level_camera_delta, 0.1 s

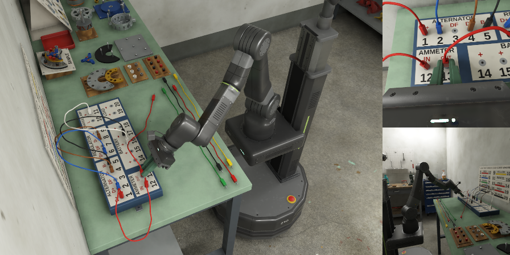R -179 1078 779, -65 70 -29, -41 0 91, 11. Base. Camera 1146, -1 74 67, 100 1 0

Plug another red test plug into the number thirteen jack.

R498510500500500499489 B500500500
